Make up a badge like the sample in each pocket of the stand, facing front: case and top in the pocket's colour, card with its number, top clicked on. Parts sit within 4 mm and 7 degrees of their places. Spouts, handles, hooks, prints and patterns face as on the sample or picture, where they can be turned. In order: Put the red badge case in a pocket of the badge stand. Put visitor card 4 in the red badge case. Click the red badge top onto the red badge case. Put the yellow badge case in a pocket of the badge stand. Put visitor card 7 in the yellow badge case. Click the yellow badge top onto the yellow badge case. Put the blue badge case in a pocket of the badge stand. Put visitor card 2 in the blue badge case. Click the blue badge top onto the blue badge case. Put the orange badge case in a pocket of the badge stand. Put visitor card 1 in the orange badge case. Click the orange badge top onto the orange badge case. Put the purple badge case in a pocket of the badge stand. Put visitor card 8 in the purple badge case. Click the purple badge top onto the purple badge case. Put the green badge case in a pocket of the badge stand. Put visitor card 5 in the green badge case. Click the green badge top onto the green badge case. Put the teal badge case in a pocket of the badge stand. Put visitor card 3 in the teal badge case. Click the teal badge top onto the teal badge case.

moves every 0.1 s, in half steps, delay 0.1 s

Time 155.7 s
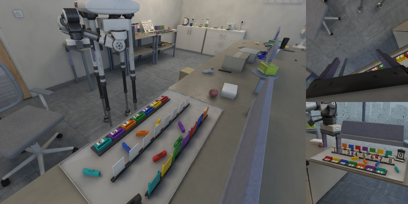C534 R402571456500600500585500553110e354534530

hold
B503499500
B510495498
B521489497
B531484495
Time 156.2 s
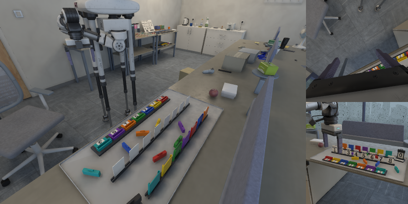C534 R402571452500600499585501553110e354534525

B540480494
B548476493
B553473493
B557471492
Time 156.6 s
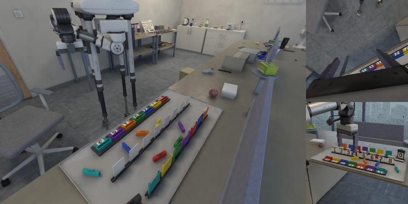C534 R401571429500600499586501551110e354534504

B558471491
B558471491
B556472492
B552473493
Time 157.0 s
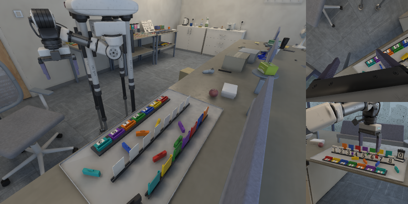C534 R398572401500600500587500549110e354534477

B546476493
B539480494
B531485495
B521490497
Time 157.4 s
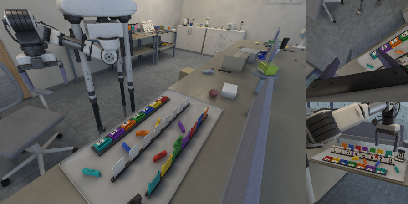C534 R396572381500600500588500547110e353534458

B510495499
hold
hold
hold
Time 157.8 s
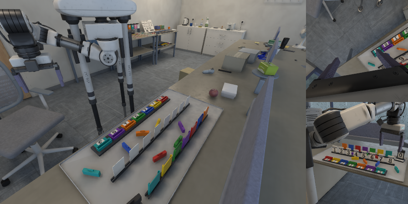C534 R396571379500600500588500547110e353534455

hold
hold
hold
R510498500500500500460
R525496500500498500460
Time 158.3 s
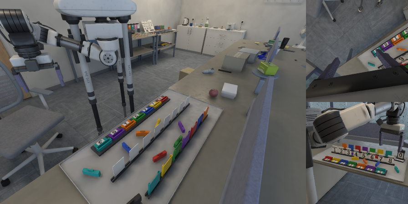C534 R396571379500600500588500547110e353534455

R549498501500496500460
R573502503500492500500e514486468
R592506503500484500460e521484456
R602510504500476500460e523490446
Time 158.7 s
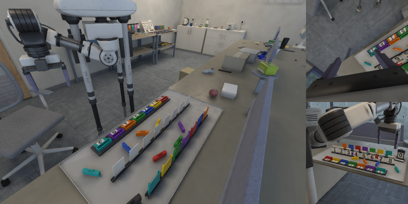C534 R408571379499600500586501551086e356532448

R606512503500468500460e527496437
R606512503500460500462e531498431
R604514502500454498500e536502428
R604516502500452498500e543504424
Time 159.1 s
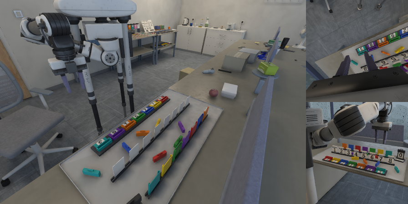C534 R431574380499600499570501572028e363531433

R606518503500452498500e549504423
R606518503500452500500e555504423
R604520502500452500500e561506424
R604520502500452498500e567508427
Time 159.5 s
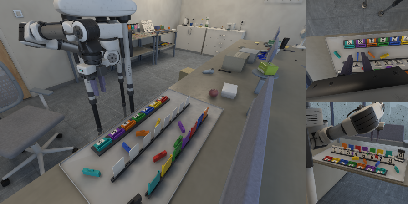C534 R454578380499600500539501592026e375532416

R604520504500452498500e572510431
R604520504498454500500e577512434
R604522504498454500500e585514438
R604524502500452498500e588516443
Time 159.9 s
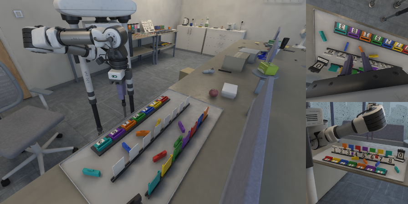C534 R477582381500600500504500600026e392534402

R604526502500452498500e590518449
R602526504500452500500e593520454
R602526504500452500500e596522461
R602528504498452500500e596522467
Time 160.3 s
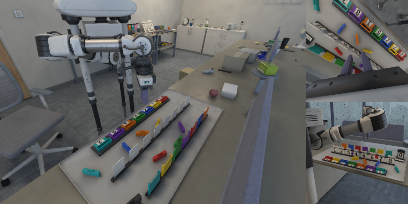C534 R500588382499600500468499595026e413538391

R602530504499452498500e599524474
R602532502500454498500e595524481
R600536501500458500500
R598536503498462500500
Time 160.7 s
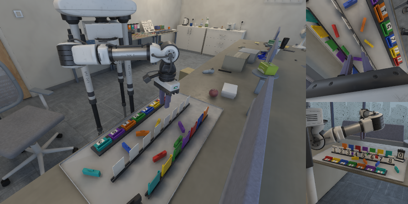C534 R522595383500600501437499578026e435544387

R598540503498468500500
R596544502499476498500e593526506
R592550501500486498500e588528511
R586556502e581528515
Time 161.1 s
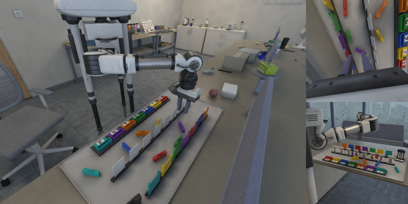C534 R544604383500600500421500562026e456550388

R567562502498498500500e567534514
R548562499e547532511
R525550498
R509532498
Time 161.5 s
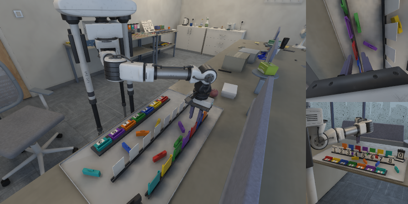C534 R557617384499600500420499560026e467557391

R500514500
hold
hold
hold
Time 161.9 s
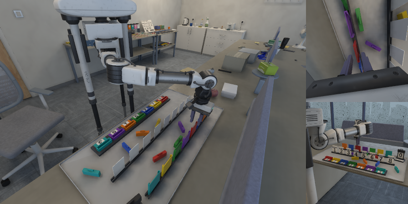C534 R557620384500600500420500561026e467558390

hold
R500506498
R501514496500502500500
R500524498
R500528500
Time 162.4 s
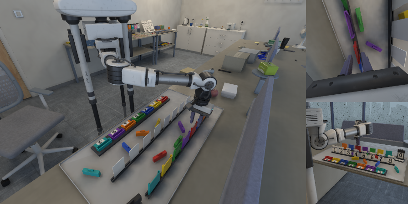C534 R558622383500600500421500561026e467560390

R500524500
R500518500500500500480
R500512500
R500506500
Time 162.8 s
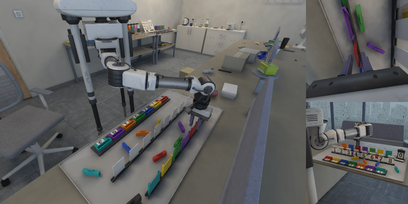C534 R558627383500600500421500561026e468562390

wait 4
R500500500500500500497
hold
hold
R500490500
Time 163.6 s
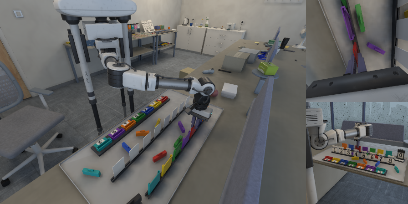C534 R558627383500600500421500561007e468562390

R500474500
R497454503e494470501
R495438511
R488428532
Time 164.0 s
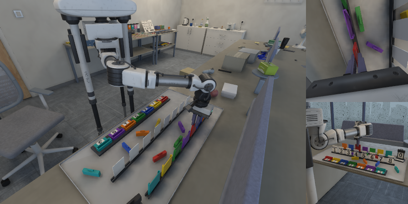C534 R557620384500600500421500561007e467557390

R478428557
R469440577e470460497
R463456588e468464497
R461472594e472472497
